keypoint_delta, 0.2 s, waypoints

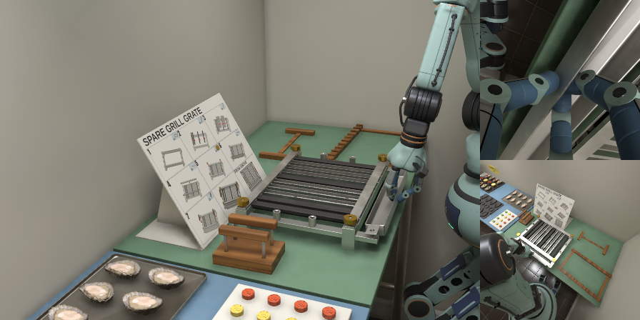R 375 614 1223, -17 98 6, -90 -18 41, 0, tips 0 -9 145, 5 5 145, -5 4 146. Base. Camera 664, -2 38 93, 100 4 0

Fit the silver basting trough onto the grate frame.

R501503502519504488480496506t500521487i475484479m525484478 B500500500
